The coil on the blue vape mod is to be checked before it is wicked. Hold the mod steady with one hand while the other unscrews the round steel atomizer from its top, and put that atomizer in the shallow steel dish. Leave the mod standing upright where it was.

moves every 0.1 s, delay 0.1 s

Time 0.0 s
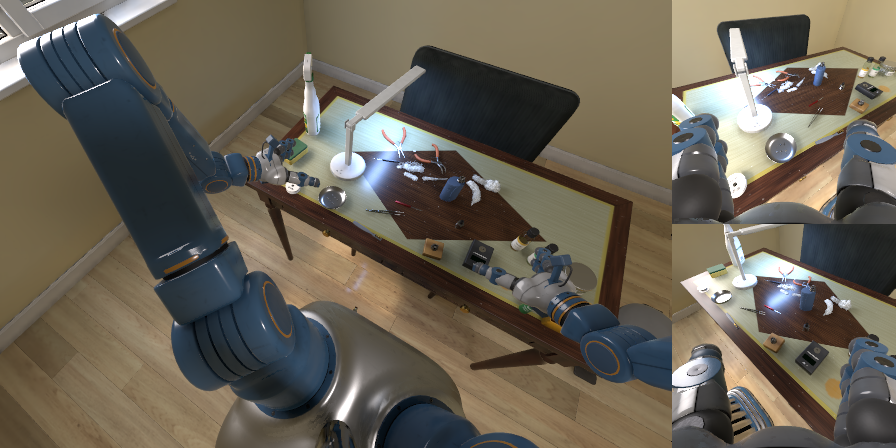C560 R595644311479552583598508519115t500428616i515570617m485570617e608543241 L478645381581539545550494414115t500572616i515429617m485429617e434551331

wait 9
L502500500i500501500m500501500
R501499504499499499500t500505500i500494500m500494500 L510501501500501500500t500495500i500506500m500506500
R502497509497498498500t500511500i500488500m500488500 L521502502501502499500t500488500i500512500m500512500
R504496515495498498500t500511500i500489500m500489500 L534503504501503499500t500488500i500511500m500511500
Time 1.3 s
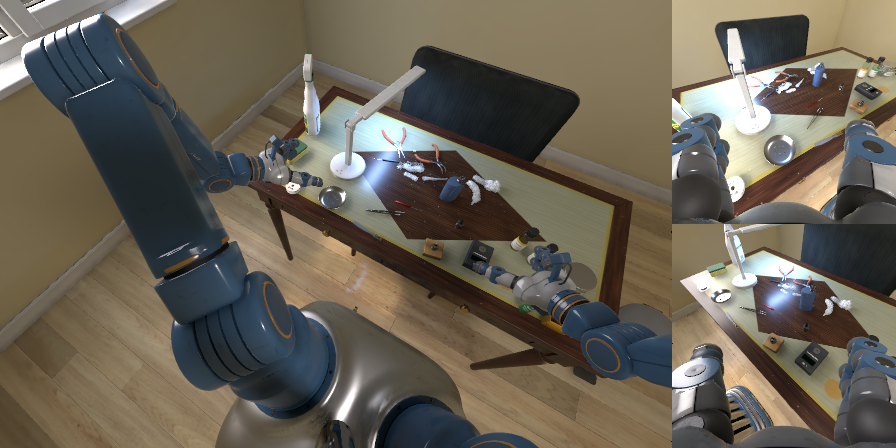C560 R595644312479553582598507520113t500431617i515567618m485567618e608542241 L481645381581538544549495413113t500569616i515433618m485433618e435551332

R505496519494497497500t500510499i500490499m500490499 L543504506501504498500t500490499i500511499m500511499
R505496520494496497500t500510499i500490499m500490499 L548504507502505498500t500490499i500511499m500511499
R505495520494496497500t500511500i500489500m500489500 L548504506502505498500t500489500i500511500m500511500
R505495520494496497500t500511500i500488500m500488500 L547505506501505499500t500497500i500502500m500502500
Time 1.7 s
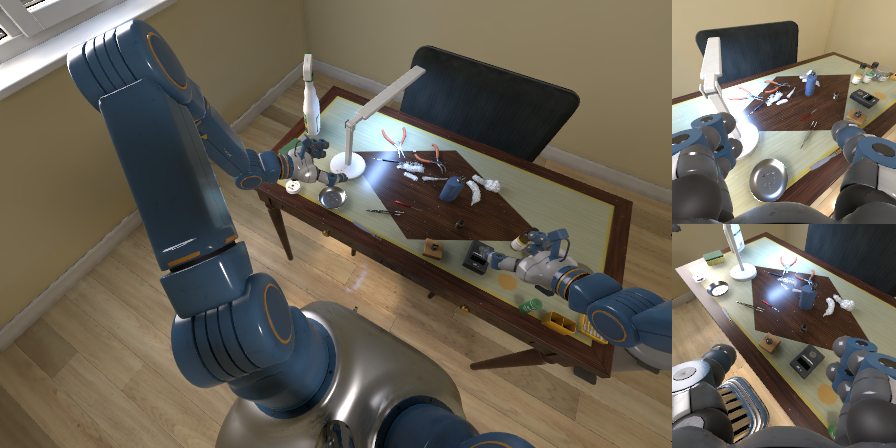C560 R597642320477561576597505525087t500444616i515553617m485553617e604540244 L500647384585535539543495410086t500556616i515447617m485447617e440555337

R505495521494496497500t500512500i500488500m500488500 L547505506501504499500t500490500i500508500m500508500
R505495521493497496500t500511500i500488500m500488500 L548506506502504498500t500496500i500503500m500503500
R505495520493497496500t500511500i500488500m500488500 L548507506502504498500t500494500i500505500m500505500
R505495520494497496500t500512500i500488500m500488500 L547507506501505498500t500487498i500511499m500511499
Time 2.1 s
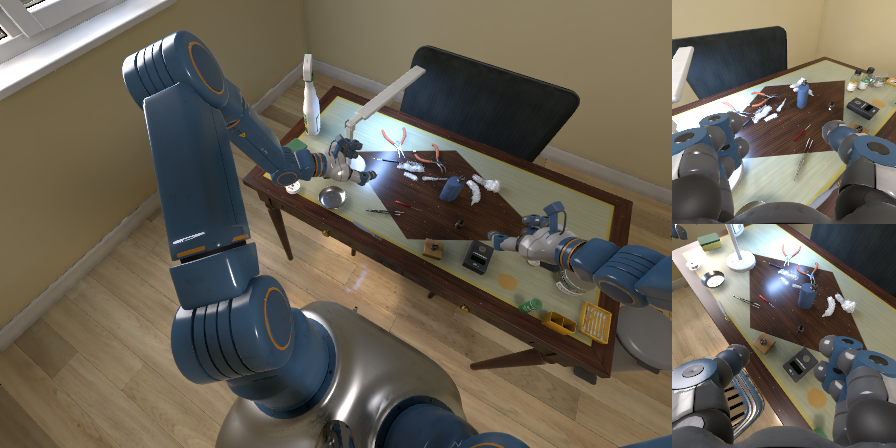C560 R599640329477569569595503530061t500457616i515541618m485541618e602539249 L521650387588532534537496407072t500548616i515453617m485453617e449562344

R505495520494497497500t500512500i500487500m500487500 L546507506501505499500t500501500i500501500m500501500
R505495520494496497500t500513500i500488500m500488500 L547508505502504499500i500498500m500498500
R505495521493496497500t500504499i500497499m500497499 L547509505502504498500t500506500
R505495521493497497500t500510496i500492497m500492497 L547509506501504498500t500503500
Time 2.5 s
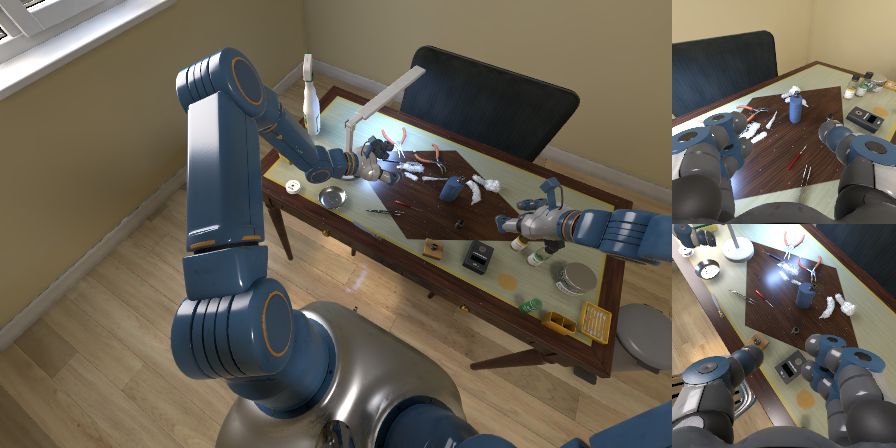C560 R602638338476576561594501535035t500470616i515528618m485528618e596538258 L542654389591529528530498405068t500546616i515456617m485456617e460570350

R504495520494497496500t500503499i500498499m500498499 L546509506501504499500
R504495520494496496500t500507498i500494499m500494499 L546510506502504499500
R505495520494496497500t500510496i500491497m500491497 L545510506502504498500i500499500m500499500
R504497518495497498500t500499501i500500501m500500501 L539509505501504498500
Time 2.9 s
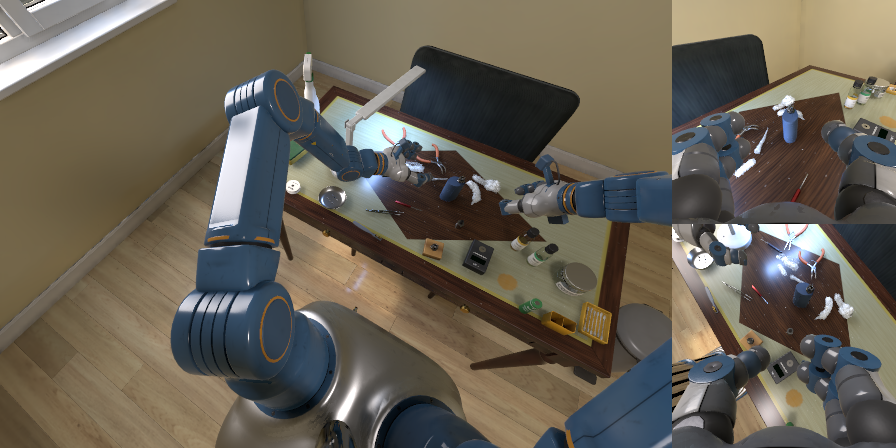C560 R604636348477583551592500540024t500477614i515523616m485523616e588539269 L562658392594526522523499403071t500548616i515454617m485454617e473580353

R503497514496498498500t500499501i500500501m500500501 L532507504501503499500
R502497509497499498500t500495503i500504502m500504502 L523505502501502500500
R501498506498499498500i500502501m500502501 L515503501501501500500
R500499503499499499500 L507502501
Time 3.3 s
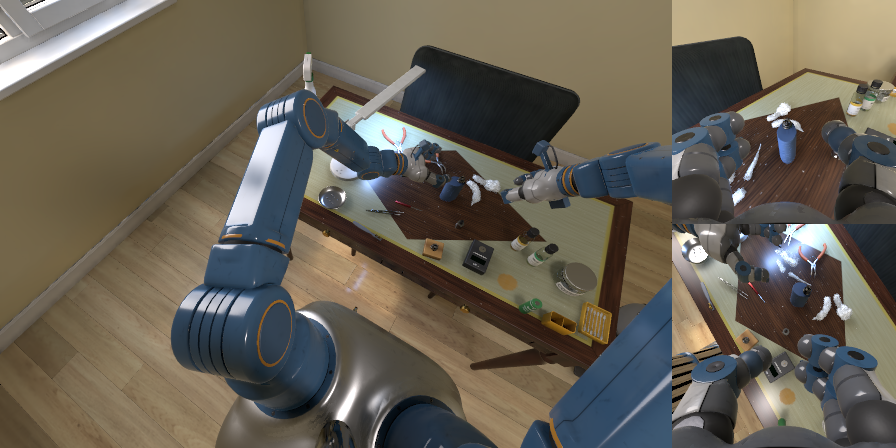C560 R605635353478586546590500543023t500477615i515522617m485522617e584542276 L575661394595525518519500402072t500548616i515454617m485454617e483588353

R500499501
hold
hold
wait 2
R500502500 L500501500
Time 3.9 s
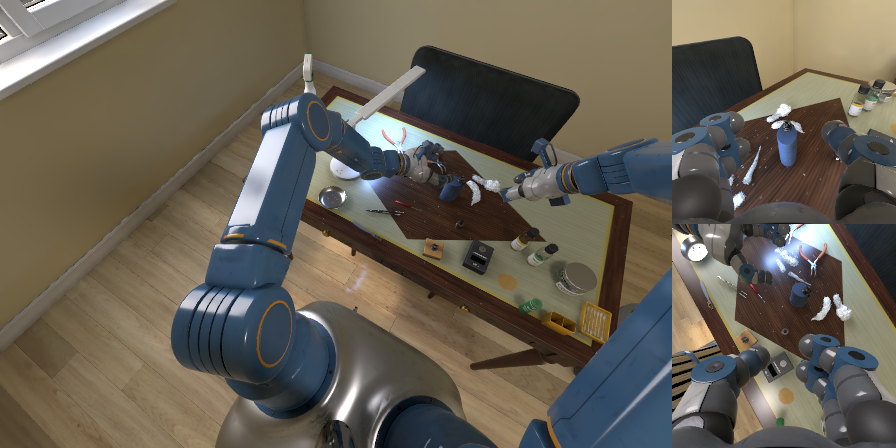C560 R605635354478587545590500543025t500475616i515523617m485523617e583542277 L577662394595525518519500402072t500548616i515454617m485454617e485590353

R500508499e499509501 L500508499e500509500
R500516499e499517500 L500517499e500518500
R499524500e500523501 L500524500e500524500
R500526500e502524501 L500525500e501526500
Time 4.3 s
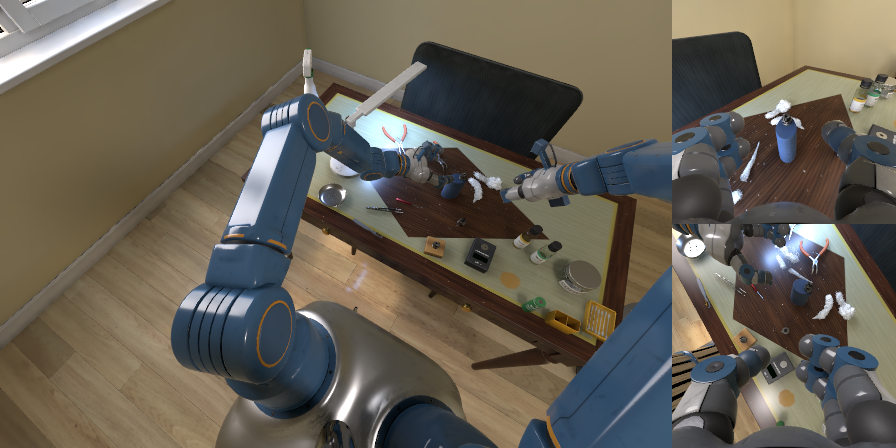C560 R605635354478587545590500543025t500475616i515523617m485523617e583541277 L577662394595525518519500402072t500548616i515454617m485454617e485589353

R500524499e501523501 L499524499e501524500
R500521499e500521500 L499521500e500522500
R499517500e499519499 L500516500e500519500
R500510500e498515498 L500510500e499512500
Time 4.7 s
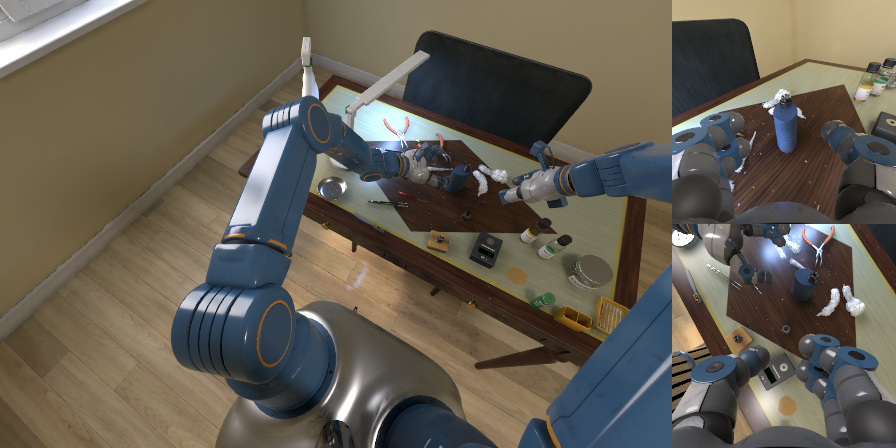C560 R605636354478587545590500543025t500475616i515523617m485523617e583542277 L577663394595525518519500402072t500548616i515454617m485454617e485590353

Re498506499
hold
hold
hold
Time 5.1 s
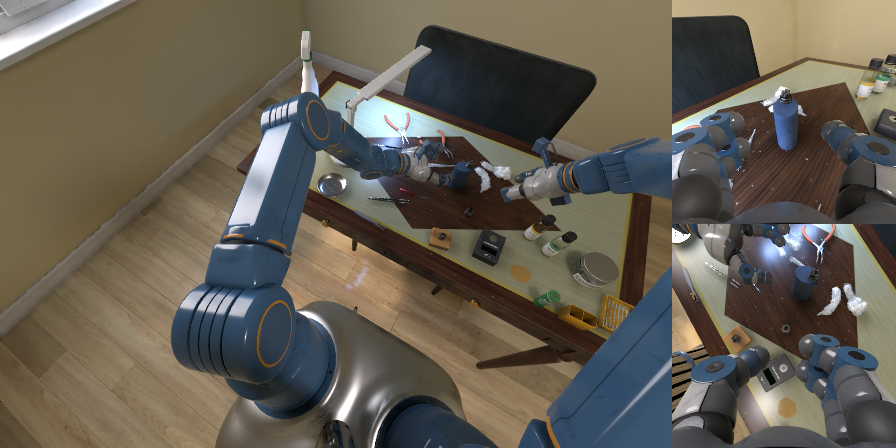C560 R606634354478587545590500543025t500475616i515523617m485523617e583542277 L577661394595525518519500402072t500548616i515454617m485454617e485589353

hold
L504506500t500495500i500505500m500505500
L509512501
L516519501t500495500i500505500m500505500
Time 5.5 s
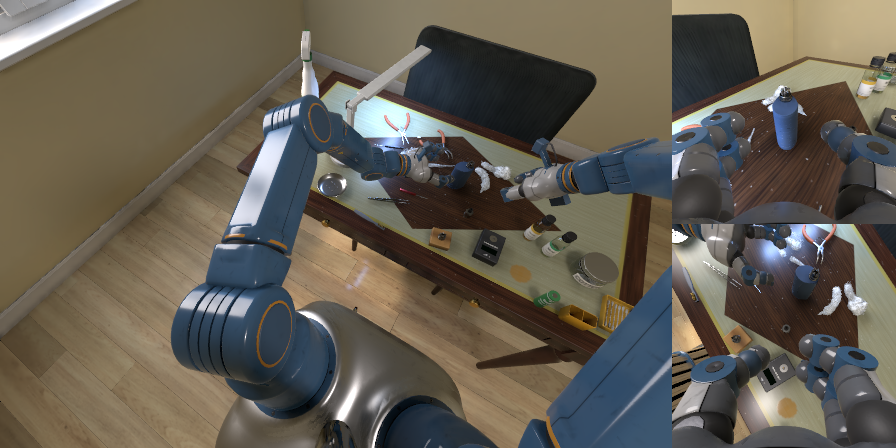C560 R605635354478587545590500543025t500475616i515523617m485523617e583542277 L578663394595525518519500402068t500546616i515455617m485455617e485591353

L520524502500499499500t500495500i500505500m500505500
L522524503t500495500i500505500m500505500
L524520504500499500500t500498500i500502500m500502500
L522515504t500492498i500506499m500506499
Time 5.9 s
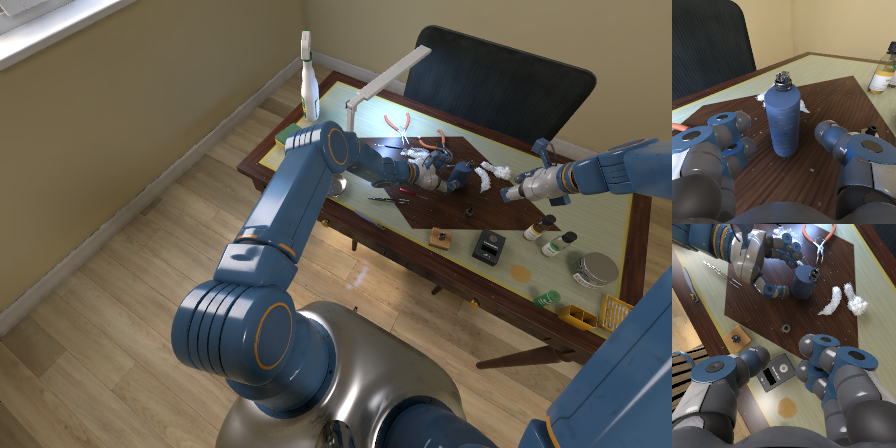C560 R605635354478587545590500543025t500475616i515523617m485523617e583542277 L587673396595524519519500402057t500540616i515461617m485461617e493602351

L518511503500499500500t500498500i500501500m500501500
L513507502t500494499i500505499m500505499
L509503501t500502500i500500501m500500501
L504501501t500502500
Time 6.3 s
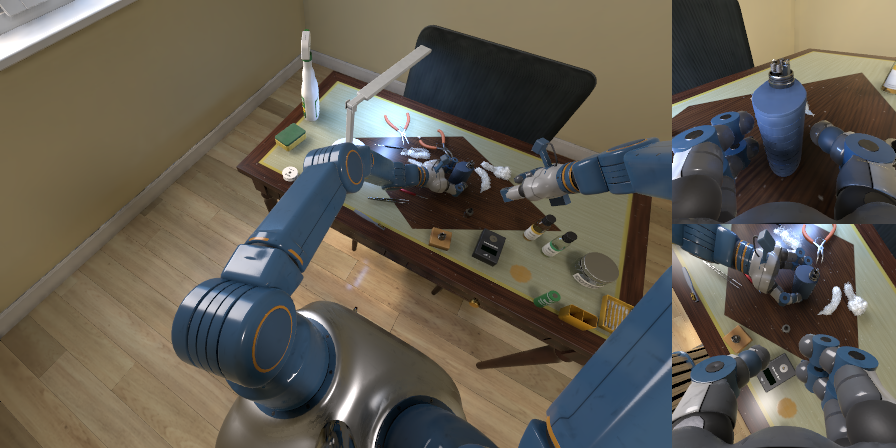C560 R605635354478587545590500543025t500475616i515523617m485523617e583542277 L594677397595524519520500402050t500536615i515464617m485464617e501611347

Lt500503501
L500500500
hold
Lt500497500i500504499m500504499
Lt500495500i500506500m500506500
Lt500495500
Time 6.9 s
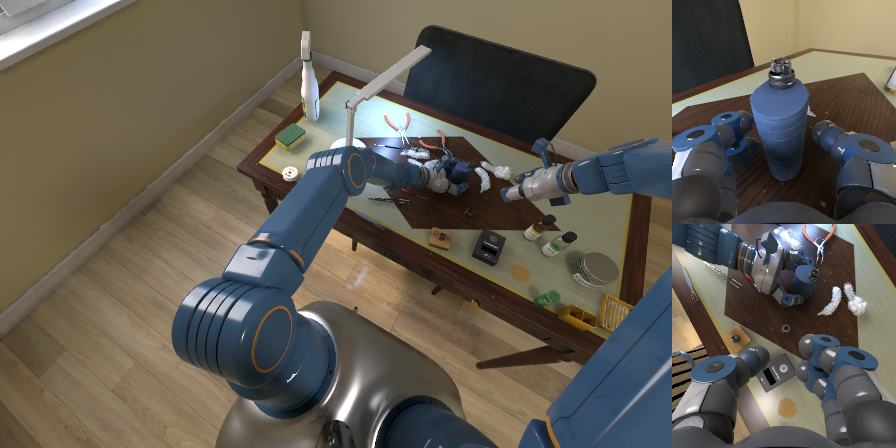C560 R605635354478587545590500543025t500475616i515523617m485523617e583542277 L595678397595524520520500402053t500538616i515463618m485463618e502613347

L500499500t500495500i500505500m500505500
Lt500495500i500506500m500506500
Lt500495500i500506500m500506500
Lt500495500i500506500m500506500
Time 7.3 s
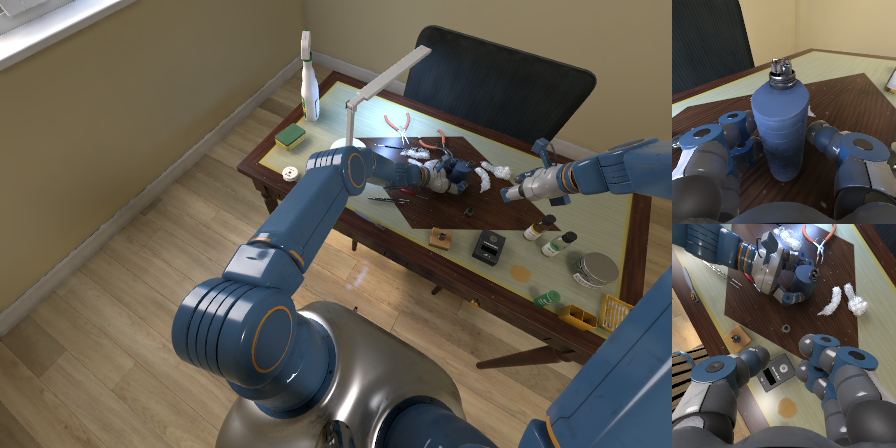C560 R605635354478587545590500543025t500475616i515523617m485523617e583542277 L595678397595524520520500402041t500532616i515470618m485470618e502613347

Li500501500m500501500
Lt500493497i500506497m500507497
Lt500486493i500512494m500513494
R499500500 L500499499t500481490i500517492m500518492
R496501503498501499500 L499495499
